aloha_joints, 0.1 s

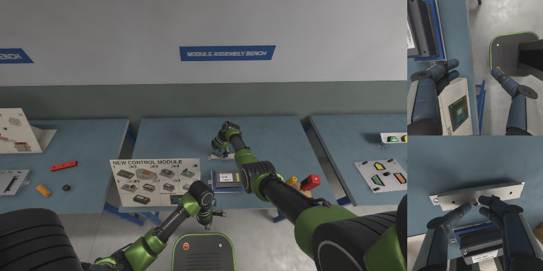R joints -7 33 40 31 -76 90, 603 -124 47, -10 -18 -98, 2 -98 18, 13, tips 0 -16 146, 12 14 146, -12 14 146. L joints -47 -13 108 26 -110 37, 262 -43 107, 18 -26 -95, -96 17 -23, 58, tips 0 38 145, 12 -37 147, -12 -37 146. Torso joints 823. Base. Camera 106 -2 968, 58 -1 -82, -2 -100 0
[-0.812, -0.219, 1.887, 0.448, -1.921, 0.638, 0.46, 0.000, 0.038, 0.145, 0.012, -0.037, 0.147, -0.012, -0.037, 0.146, -0.125, 0.570, 0.692, 0.539, -1.327, 1.574, 0.10, 0.000, -0.016, 0.146, 0.012, 0.014, 0.146, -0.012, 0.014, 0.146, 0.823, 0.000, 0.000, 0.000]

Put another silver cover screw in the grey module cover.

[-0.812, -0.219, 1.886, 0.448, -1.921, 0.637, 0.46, 0.000, 0.038, 0.145, 0.012, -0.038, 0.147, -0.012, -0.038, 0.146, -0.124, 0.574, 0.674, 0.543, -1.313, 1.564, 0.10, 0.000, -0.016, 0.146, 0.012, 0.014, 0.146, -0.012, 0.014, 0.147, 0.823, 0.000, 0.000, 0.000]
